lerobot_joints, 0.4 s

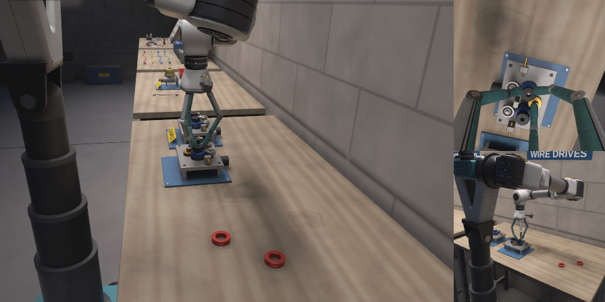R joints 77 17 -100 102 -106 79 101, 374 63 923, 1 1 -100, -97 22 -1, 25, tips 0 -20 199, 15 5 198, -12 18 199. Torso joints 488. Base. Camera 308 -872 1281, 15 91 -38, 99 -15 2
{"j1.pos": 77.0, "j2.pos": 17.4, "j3.pos": -99.6, "j4.pos": 102.4, "j5.pos": -106.2, "j6.pos": 79.4, "j7.pos": 100.6, "grip.pos": 15, "thumb_x.pos": 0.0, "thumb_y.pos": -20.0, "thumb_z.pos": 199.3, "index_x.pos": 14.8, "index_y.pos": 5.4, "index_z.pos": 198.1, "middle_x.pos": -12.4, "middle_y.pos": 17.7, "middle_z.pos": 199.0, "t1.pos": 487.8, "forward.pos": 0.0, "left.pos": 0.0, "turn_left.pos": 0.0}

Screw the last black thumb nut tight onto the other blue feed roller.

{"j1.pos": 80.7, "j2.pos": 26.7, "j3.pos": -97.3, "j4.pos": 126.3, "j5.pos": -121.6, "j6.pos": 77.7, "j7.pos": 116.3, "grip.pos": 37, "thumb_x.pos": 0.0, "thumb_y.pos": -41.8, "thumb_z.pos": 199.3, "index_x.pos": 35.9, "index_y.pos": 19.9, "index_z.pos": 199.3, "middle_x.pos": -35.3, "middle_y.pos": 21.4, "middle_z.pos": 199.0, "t1.pos": 487.8, "forward.pos": 0.0, "left.pos": -0.1, "turn_left.pos": 0.0}
